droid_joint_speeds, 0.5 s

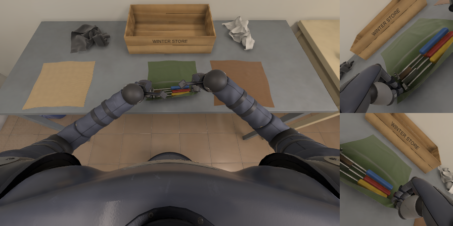R joints 25 32 -45 120 17 -87 48, 471 -120 48, -5 0 -100, 99 9 -5, 0, tips 15 52 119, 21 56 125, 3 57 125, -13 50 122, -27 52 110. L joints 21 30 -50 118 5 -82 52, 465 105 16, 4 0 -100, -100 6 -4, 0, tips 13 -47 123, 22 -46 124, 3 -49 126, -13 -47 122, -28 -49 109. Torso joints 709. Base. Head 0 66. Camera 109 0 597, 41 0 -91, 0 -100 0

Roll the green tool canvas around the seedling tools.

[0.00, 0.00, 0.00, 0.01, 0.00, 0.00, 0.00, 1.00, 0.000, 0.000, 0.000, 0.000, 0.000, 0.000, 0.000, 0.000, 0.000, 0.000, 0.000, 0.000, 0.000, 0.000, 0.000, 0.02, 0.04, -0.02, 0.14, -0.02, -0.09, 0.04, 1.00, -0.010, 0.056, 0.038, 0.006, -0.040, 0.021, -0.002, -0.028, 0.012, 0.000, -0.010, 0.000, 0.001, -0.009, 0.001, -0.001, 0.000, 0.000, 0.000, 0.00, 0.00]
